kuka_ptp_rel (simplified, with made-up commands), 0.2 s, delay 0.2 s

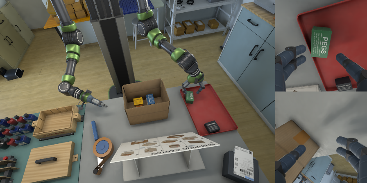R joints 13 -1 72 82 -69 94, 488 -117 869, 12 63 -77, -63 -55 -55, 60, tips 0 -40 146, 12 38 147, -12 38 146. L joints 26 7 78 -28 -53 -122, 513 464 868, 13 -4 -99, 33 94 0, 59, tips 0 38 146, 12 -38 147, -12 -38 147. Torso joints 782. Base. Camera 1008 116 1611, -61 1 -79, 15 98 -11

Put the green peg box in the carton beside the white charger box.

R: GRIP(60.6)
L: PTP_REL {A1 0.00, A2 0.88, A3 -4.03, A4 -1.44, A5 2.72, A6 2.16}
